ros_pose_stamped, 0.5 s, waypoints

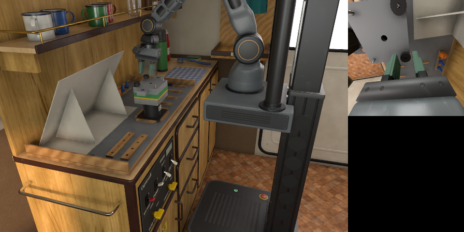R 466 88 994, 12 14 -98, 98 13 14, 32. Base. Camera -80 1121 1341, 34 -83 -44, -93 -37 -2
pose: {position: {x: 0.4657, y: 0.0882, z: 0.9945}, orientation: {x: -0.652, y: -0.752, z: -0.094, w: 0.001}}
gripper: {position: 0.0319}
base: {forward: 0.0000, left: 0.0000, turn_left: 0.000}

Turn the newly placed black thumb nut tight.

pose: {position: {x: 0.4656, y: 0.0895, z: 0.9809}, orientation: {x: -0.419, y: -0.908, z: -0.001, w: -0.002}}
base: {forward: -0.0001, left: 0.0000, turn_left: 0.000}
